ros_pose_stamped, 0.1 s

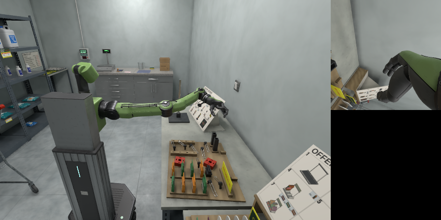R 78 -848 1120, -94 -2 -33, 2 -100 1, 49, tips 15 15 124, 23 79 126, 6 79 126, -10 40 66. Base. Camera -887 -582 1579, 91 7 -42, 8 -100 1
pose: {position: {x: 0.0781, y: -0.8483, z: 1.1196}, orientation: {x: 0.815, y: 0.005, z: -0.580, w: 0.008}}
gripper: {position: 0.0495}
thumb: {thumb_x: 0.0146, thumb_y: 0.0147, thumb_z: 0.1242}
index: {index_x: 0.0233, index_y: 0.0789, index_z: 0.1257}
middle: {middle_x: 0.0064, middle_y: 0.0794, middle_z: 0.1256}
ring: {ring_x: -0.0102, ring_y: 0.0402, ring_z: 0.0661}
base: {forward: 0.0000, left: 0.0000, turn_left: 0.000}

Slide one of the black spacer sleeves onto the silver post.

pose: {position: {x: 0.0750, y: -0.8484, z: 1.1203}, orientation: {x: 0.815, y: 0.004, z: -0.579, w: 0.007}}
gripper: {position: 0.0497}
thumb: {thumb_x: 0.0146, thumb_y: 0.0142, thumb_z: 0.1246}
middle: {middle_x: 0.0064, middle_y: 0.0794, middle_z: 0.1255}
ring: {ring_x: -0.0102, ring_y: 0.0402, ring_z: 0.0656}
base: {forward: 0.0223, left: 0.0003, turn_left: 0.027}
